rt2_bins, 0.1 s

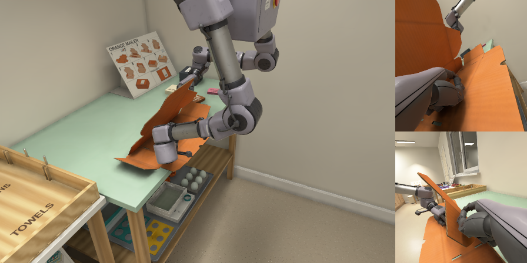R 259 -138 859, -46 56 -69, 65 74 16, 0, tips 33 78 95, 26 111 121, 5 41 64, -11 37 59, -27 36 54. L 239 60 721, 22 -39 -89, -46 76 -45, 0, tips 32 -80 89, 26 -110 121, 5 -40 64, -11 -38 59, -27 -36 54. Base. Camera -287 881 1430, 37 -76 -53, -90 -44 -1

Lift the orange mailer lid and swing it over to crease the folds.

0 119 128 122 127 129 125 255 128 128 128 128 128 128 128 128 128 128 128 128 128 128 128 128 128 128 128 128 128 255 128 128 128 128 128 128 128 128 128 128 128 128 128 128 128 128 128 128
